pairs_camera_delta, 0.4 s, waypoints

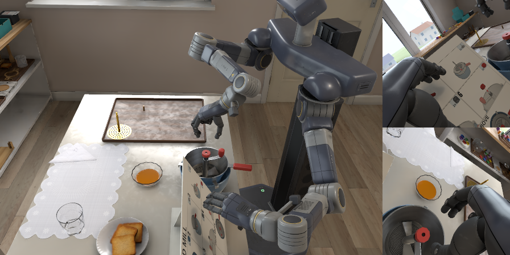R 59 25 1167, -2 80 60, -98 -14 16, 50, tips 15 14 124, 23 80 125, 6 79 125, -10 41 66, -21 39 60. L 102 245 954, -30 44 85, 69 71 -12, 96, tips 15 12 123, 21 -106 124, 4 -106 125, -13 -107 122, -28 -104 102. Base. Camera 992, 2 -80 -61

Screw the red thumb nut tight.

done
